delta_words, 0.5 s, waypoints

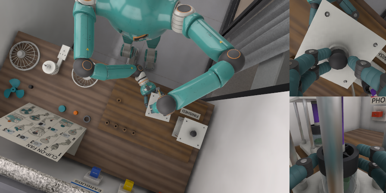R 77 995 18, 51 6 -86, -86 -1 -51, 51, tips 0 -34 145, 12 34 146, -12 34 146. L 79 868 13, 1 100 -2, 97 0 23, 23, tips 0 23 146, 12 -18 147, -12 -17 147. Base. Camera 1086, 0 100 7, 100 0 0

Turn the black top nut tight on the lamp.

R left 1 down 5 tipaway 1 close 15t500536486i500470492m500470492 L right 1 tipaway 1 cw 53 tipright 1 close 16t500494498i500505499m500501499 B500500500
